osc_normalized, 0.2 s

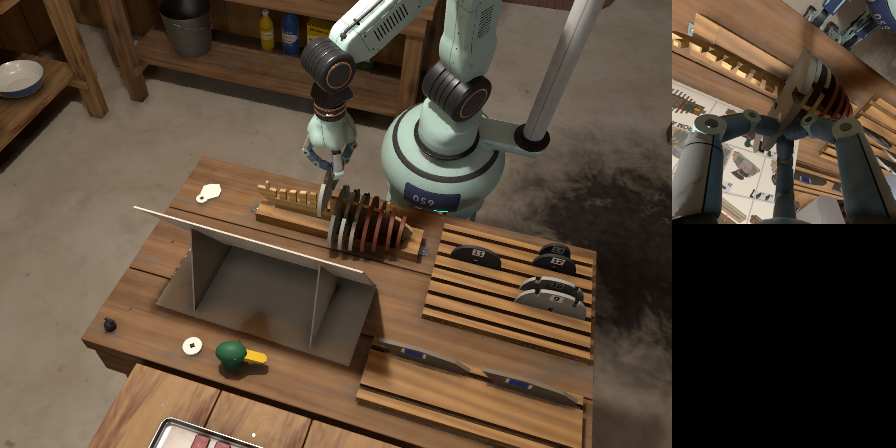R 284 -199 1050, 0 6 -100, 2 100 6, 5, tips 0 -14 132, 5 5 132, -8 6 131. Base. Camera 1077 29 1882, -61 -17 -77, -29 96 2

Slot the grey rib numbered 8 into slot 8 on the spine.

[-0.006, -0.020, -0.029, 0.001, -0.001, 0.018, 1.00, 0.000, 0.000, 0.000, 0.000, 0.000, 0.000, 0.000, 0.000, 0.000, 0.000, 0.000, 0.000]
